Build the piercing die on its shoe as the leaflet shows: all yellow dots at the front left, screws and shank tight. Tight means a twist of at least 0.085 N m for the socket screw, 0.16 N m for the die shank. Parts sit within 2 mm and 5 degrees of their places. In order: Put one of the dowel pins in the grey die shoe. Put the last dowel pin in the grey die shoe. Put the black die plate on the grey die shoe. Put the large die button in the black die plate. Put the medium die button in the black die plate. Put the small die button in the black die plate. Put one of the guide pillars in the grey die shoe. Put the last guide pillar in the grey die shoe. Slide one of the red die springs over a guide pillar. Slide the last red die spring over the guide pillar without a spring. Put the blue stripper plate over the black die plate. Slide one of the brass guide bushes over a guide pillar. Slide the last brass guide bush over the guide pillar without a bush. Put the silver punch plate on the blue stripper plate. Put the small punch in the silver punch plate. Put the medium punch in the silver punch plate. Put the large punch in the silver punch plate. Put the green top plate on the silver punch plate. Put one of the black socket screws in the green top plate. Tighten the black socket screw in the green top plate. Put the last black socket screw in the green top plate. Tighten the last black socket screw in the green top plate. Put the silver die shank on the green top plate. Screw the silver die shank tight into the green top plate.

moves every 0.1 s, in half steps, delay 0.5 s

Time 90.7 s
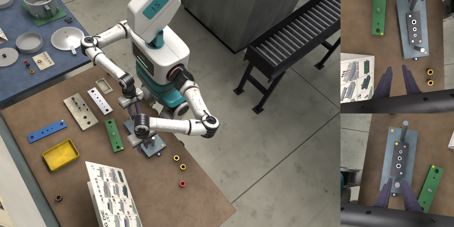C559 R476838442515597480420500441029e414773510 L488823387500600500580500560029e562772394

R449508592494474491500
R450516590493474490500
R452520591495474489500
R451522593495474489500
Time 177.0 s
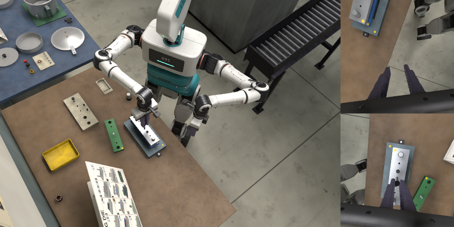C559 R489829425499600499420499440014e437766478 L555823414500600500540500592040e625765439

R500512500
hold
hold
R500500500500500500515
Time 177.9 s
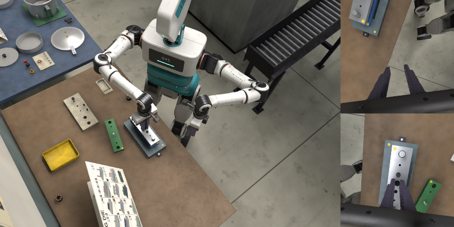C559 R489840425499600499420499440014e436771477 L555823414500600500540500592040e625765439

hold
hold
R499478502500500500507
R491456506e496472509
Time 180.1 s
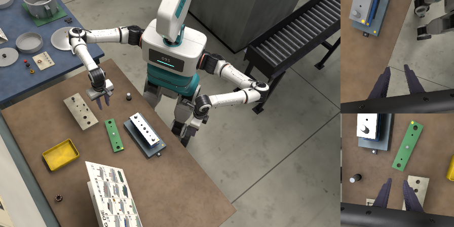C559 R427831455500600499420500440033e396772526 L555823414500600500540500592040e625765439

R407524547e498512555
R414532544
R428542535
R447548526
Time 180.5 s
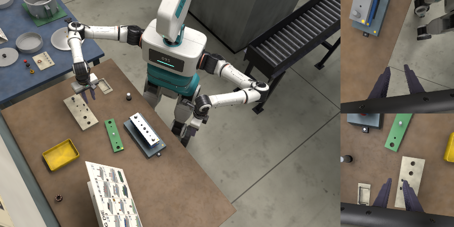C559 R407833465500600499420500440033e392777541 L555823414500600500540500592040e625765439

R466542517502500501500
R480532510
R492518504
R497508500500500500500
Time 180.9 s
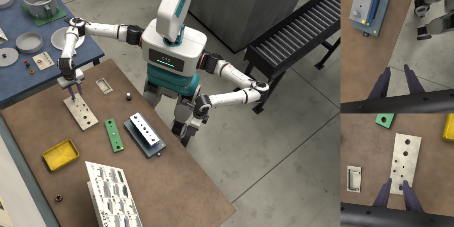C559 R387839475500600499420500440033e392780551 L555823414500600500540500592040e625765439

hold
hold
R502512501
R502526501
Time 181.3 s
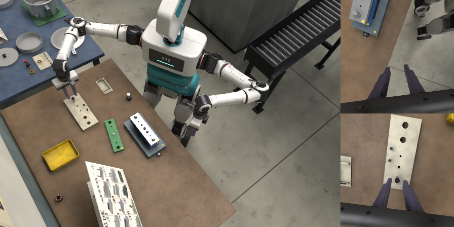C559 R381847478500600500420500440033e392782552 L555823414500600500540500592040e625765439

R502530501
R502524501
R500512500
hold
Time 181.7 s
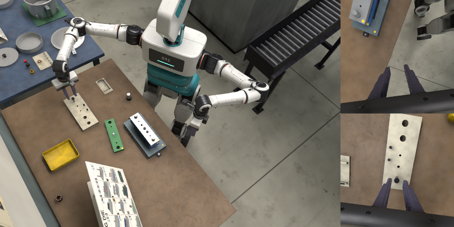C559 R380848478500600500420500440033e392782553 L555823414500600500540500592040e625765439

R500500500
R500500500500500500475
hold
hold
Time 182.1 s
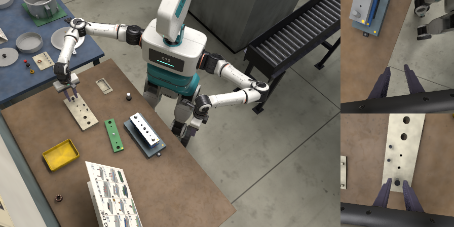C559 R381854479500600500420500440033e392783553 L555823414500600500540500592040e625765439

hold
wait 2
R501498498
R501484498
R500468500
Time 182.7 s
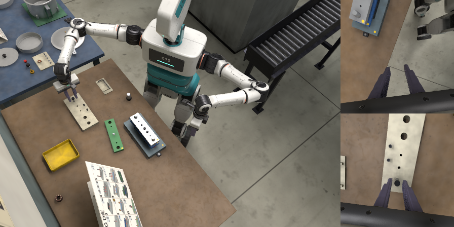C559 R381854479500600500420500440019e392783553 L555823414500600500540500592040e625765439

R500454500
R502452501
R500470500
R500490500
hold
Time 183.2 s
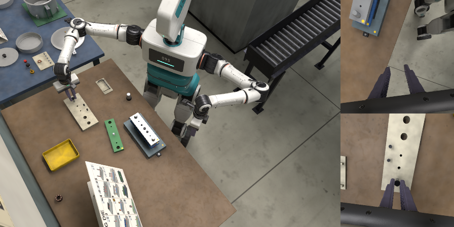C559 R381853479500600500420500440016e392783553 L555823414500600500540500592040e625765439

hold
R512480494
R529458487
R549438476
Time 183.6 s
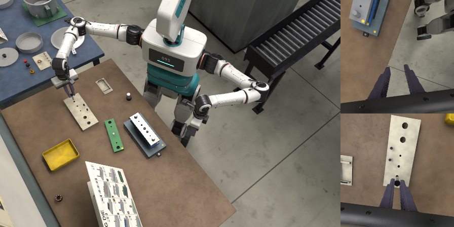C559 R381844479500600500420500440016e392781553 L555823414500600500540500592040e625765439

R564430469e502468467
R577434464
R585446460
R592460458
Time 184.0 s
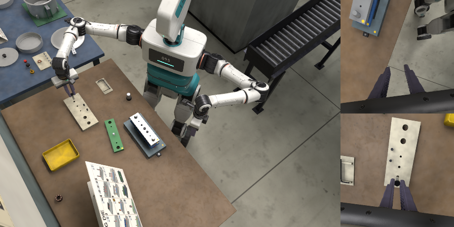C559 R382841478500600500420500440016e392781552 L555823414500600500540500592040e625765439

R594470454
R597480454
R597486454498500499500
R599490455e521474434
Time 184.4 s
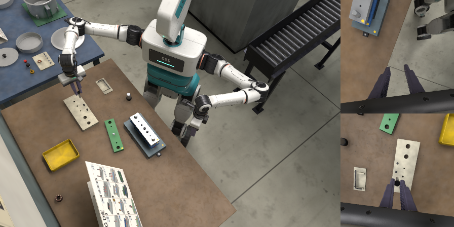C559 R400826470500600500420500440016e393774543 L555823414500600500540500592040e625765439

R600490453e527474428
R598492452e534476426
R598494452
R598492452
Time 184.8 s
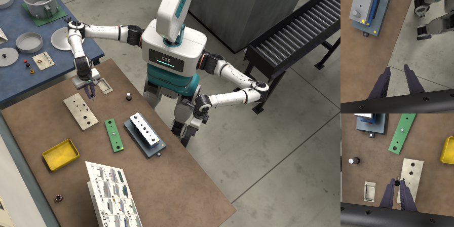C559 R421821460499600500420500440016e395769529 L555823414500600500540500592040e625765439

R599490455
R599490455
R598492452
R598500452
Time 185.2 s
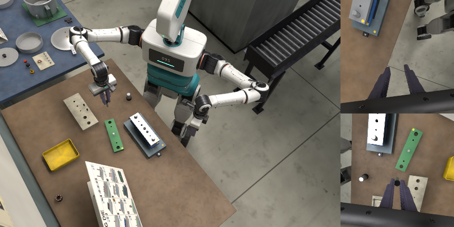C559 R442819450499600500420500440016e403764512 L555823414500600500540500592040e625765439

R594508454e570488440
R578522463
R563534471
R540538482
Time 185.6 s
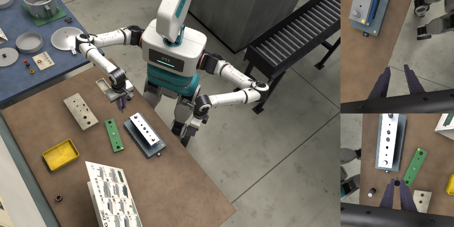C559 R461817442500600500420500440016e412761500 L555823414500600500540500592040e625765439

R521532488
R509518494
R503506500
hold
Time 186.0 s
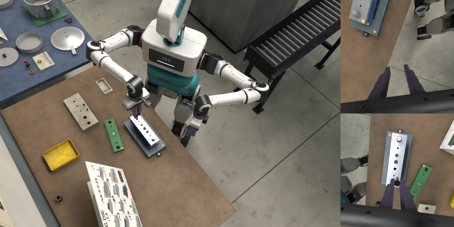C559 R482821432500600500420500440016e429760485 L555823414500600500540500592040e625765439

hold
R498508499
R498516499
R499518502
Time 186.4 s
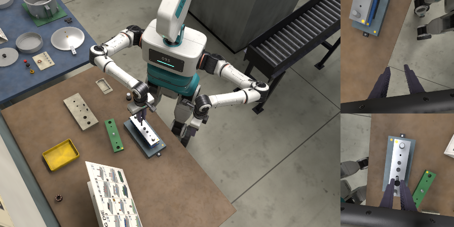C559 R485826430500600500420500440016e431762483 L555823414500600500540500592040e625765439

R500516500
R500518500
R500524500
R500536500
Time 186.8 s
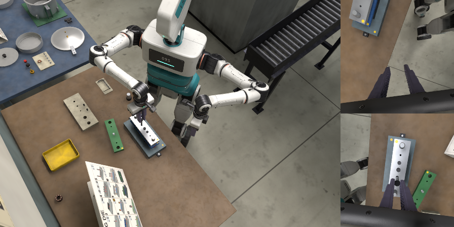C559 R485828430500600500420500440016e431763482 L555823414500600500540500592040e625765439

R500544500
R500538500
R500526500
R500512500
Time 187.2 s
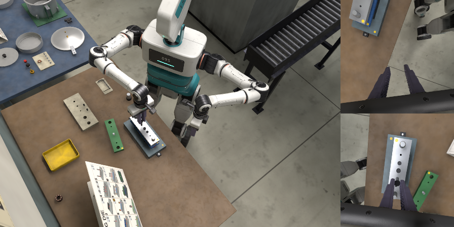C559 R485832431500600500420500440016e430765482 L555823414500600500540500592040e625765439

hold
hold
R500500500500500500515
R500500500500500500513
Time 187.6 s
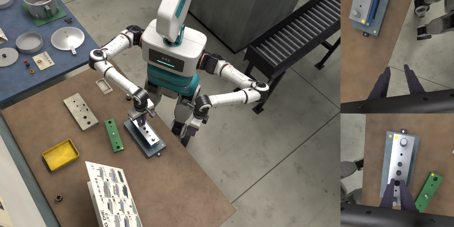C559 R485840431500600500420500440016e430768481 L555823414500600500540500592040e625765439

hold
hold
hold
hold
hold
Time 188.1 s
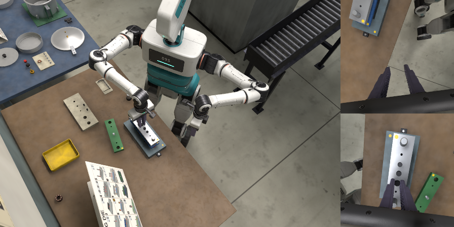C559 R485840431500600500420500440021e429769481 L555823414500600500540500592040e625765439

hold
R500478500500502500540
R493456500500504500540
R465448494500508500540
R434456492500512500540
R411482488500512500524
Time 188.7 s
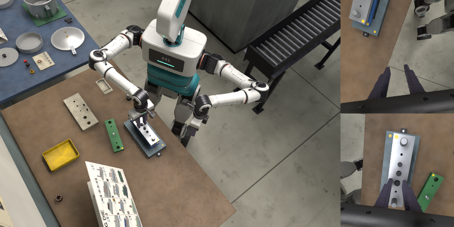C559 R485840431500600500420500440029e429769481 L555823414500600500540500592040e625765439

R400508485500512500500
R399528487502514501500
R405538488502514501500
R419558489500512500500
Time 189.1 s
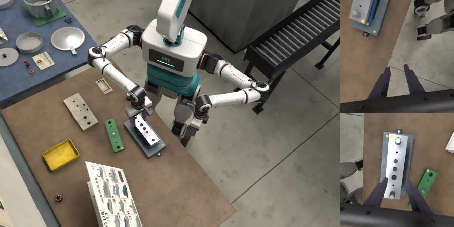C559 R480832430500600500417500444066e428766483 L555823414500600500540500592040e625765439

R435576491499512502500
R457582494499512502500e485532507
R476572495500510500500
R487556498500508500500
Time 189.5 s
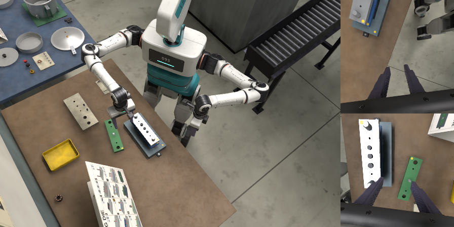C559 R456835427500600500411500454080e417769491 L555823414500600500540500592040e625765439

R493542500
R497522500499502502500
hold
hold
